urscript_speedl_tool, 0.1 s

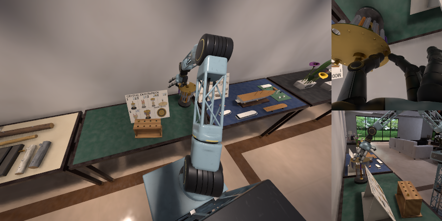R 146 687 972, -3 92 39, -99 -6 8, 9, tips 0 -18 176, 30 110 168, 0 14 179, -30 109 168. Base. Head -22 48. Camera 964, 0 74 67, 100 0 0

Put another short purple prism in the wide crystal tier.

speedl(in_tool([0.008, -0.002, 0.011, 0.00, 0.00, 0.00]), a=5)
rq_move(255)
set_thumb([0.000, 0.000, 0.000])
set_index([0.000, 0.000, 0.000])
set_middle([0.000, 0.000, 0.000])
set_ring([0.000, 0.000, 0.000])
set_base([0.000, 0.000, 0.00])
set_head([0.00, 0.00])
